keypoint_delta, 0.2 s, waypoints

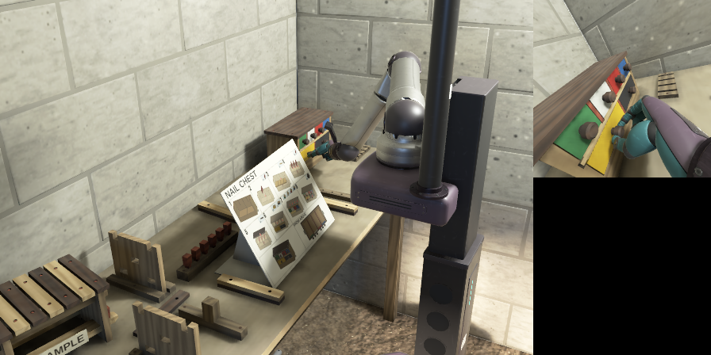R 147 851 1998, -75 50 43, 49 -1 87, 9, tips 16 29 124, 16 60 125, 6 45 63, -10 43 56, -22 42 51. Base. Camera 930, -1 43 90, 100 3 0

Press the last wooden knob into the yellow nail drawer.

R499500501504500507496500492t502517495i503484494m500500500r500500500l501500500 B500500500
